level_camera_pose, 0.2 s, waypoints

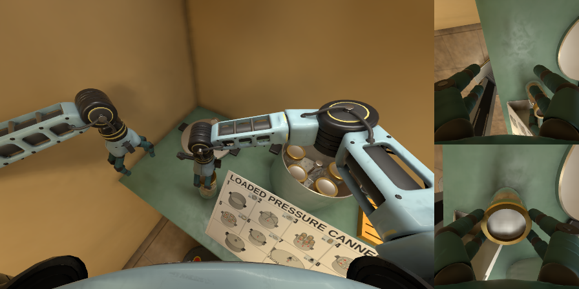R -39 542 259, 0 100 0, 21 0 98, 61, tips 19 -39 131, 19 38 131, -19 38 131, -19 -38 131. L -267 454 276, 0 100 0, 65 0 76, 76, tips 18 47 131, 19 -46 131, -19 -46 131, -19 46 131. Base. Head 0 53. Camera 683, 0 80 60, 100 0 0
R490635315500600500521500598061t500500500i500500500m500500500r500500500 L433613319500600500565500576076t500500500i500500500m500500500r500500500 B500500500 E500500

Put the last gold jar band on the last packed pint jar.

R490637315500600500521500598046t499518497i500470493m500470493r500530493 L433613319500600500565500576077r500501500 E499500
